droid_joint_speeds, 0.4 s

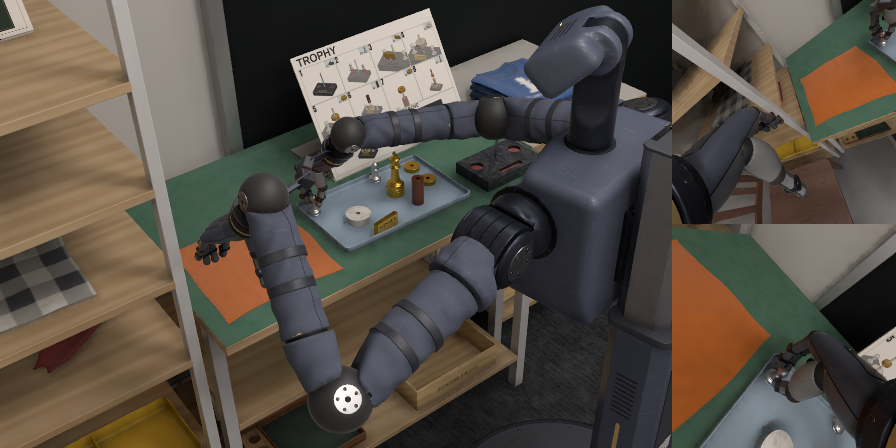R joints 75 2 -78 65 39 -75 62, 664 59 822, 0 0 -100, 100 3 0, 12, tips 15 31 124, 24 58 126, 6 59 125, -10 40 66, -22 39 60. L joints 5 70 36 119 76 -100 17, 407 454 1009, 0 0 -100, -100 0 0, 96, tips 15 12 123, 21 -106 124, 4 -106 125, -13 -107 122, -28 -104 102. Torso joints 580. Base. Camera -546 1112 1918, 59 -55 -59, -71 -70 -6

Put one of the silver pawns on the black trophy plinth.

[0.00, 0.00, 0.00, 0.00, 0.00, 0.00, 0.00, 1.00, 0.002, 0.025, -0.007, -0.002, -0.010, -0.004, -0.002, -0.004, -0.003, 0.000, 0.000, -0.007, 0.002, 0.000, -0.008, 0.00, 0.00, 0.00, 0.00, 0.00, 0.00, 0.00, 0.00, 0.000, 0.000, 0.000, 0.000, 0.000, 0.000, 0.000, 0.000, 0.000, 0.000, 0.000, 0.000, 0.000, 0.000, 0.000, 0.000, 0.000, 0.000, 0.000]
